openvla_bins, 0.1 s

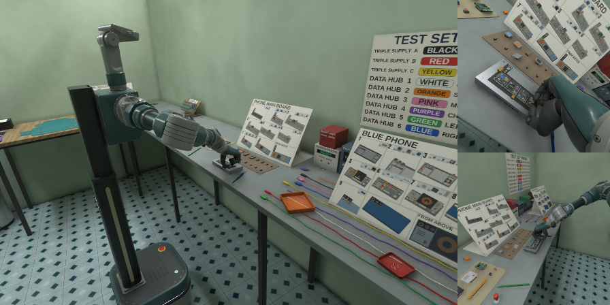R 8 72 1226, 7 90 43, 74 -33 58, 4, tips 18 33 106, 18 61 108, 6 44 73, -10 41 65, -22 40 59. Base. Camera 565, -5 -92 -39

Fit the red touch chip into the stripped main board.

128 126 127 128 128 128 11 128 128 128 128 128 128 128 128 128 128 128 128 128 128 128 128 128 128
